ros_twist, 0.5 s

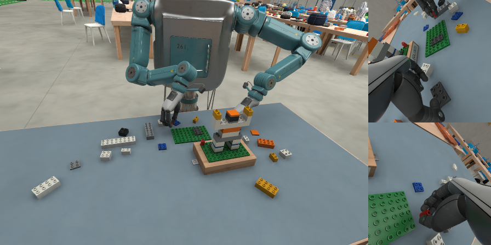R 441 -40 54, 1 0 -100, 83 -56 1, 7, tips 15 35 124, 24 56 126, 7 58 125. L 366 251 28, 0 0 -100, -71 70 0, 27, tips 16 -18 106, 16 -76 108, 7 -43 74. Base. Camera 1096 63 524, -82 -6 -57, -11 99 6

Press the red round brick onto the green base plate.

right_twist: {linear: {x: -0.024, y: 0.013, z: -0.024}, angular: {x: 0.00, y: 0.01, z: 0.10}}
right_gripper: {position: 0.000}
right_thumb: {thumb_x: 0.000, thumb_y: 0.000, thumb_z: 0.000}
right_index: {index_x: 0.000, index_y: 0.000, index_z: 0.000}
right_middle: {middle_x: 0.000, middle_y: 0.000, middle_z: 0.000}
left_twist: {linear: {x: 0.000, y: 0.000, z: 0.000}, angular: {x: 0.00, y: 0.00, z: 0.00}}
left_gripper: {position: 0.027}
left_thumb: {thumb_x: 0.000, thumb_y: 0.000, thumb_z: 0.000}
left_index: {index_x: 0.000, index_y: 0.000, index_z: 0.000}
left_middle: {middle_x: 0.000, middle_y: 0.000, middle_z: 0.000}
cmd_vel: {linear: {x: 0.000, y: 0.000}, angular: {z: 0.000}}
